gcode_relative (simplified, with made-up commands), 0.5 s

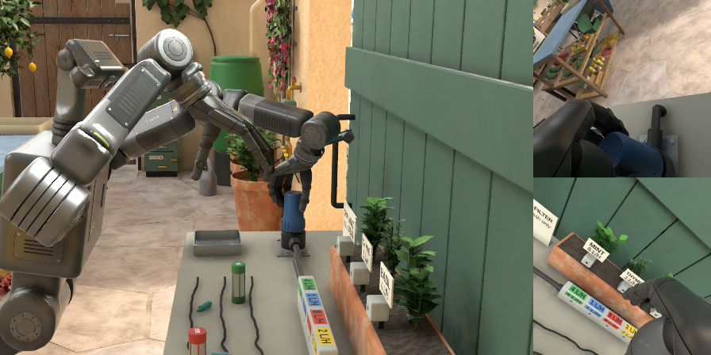R 394 -334 295, 0 0 -100, 100 0 0, 96, tips 15 -12 123, 21 106 124, 4 106 125, -13 107 122, -28 104 102. L 557 114 116, -1 0 -100, 53 -85 -1, 42, tips 15 -18 124, 21 -75 125, 4 -75 126, -13 -68 122, -28 -70 109. Base. Camera 369 -1432 548, 8 97 -23, 100 -8 0

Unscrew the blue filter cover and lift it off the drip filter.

T2 G91 G1 X0.0 Y-0.8 Z0.4 A-0.1 B0.2 C1.1 S57.4
T2 M100 (thumb) -0.2 9.9 0.1
T2 M100 (index) -0.1 -7.7 0.1
T2 M100 (middle) -0.1 -7.7 0.2
T2 M100 (ring) 0.0 -14.8 0.0
T2 M100 (little) -0.1 -14.8 0.0
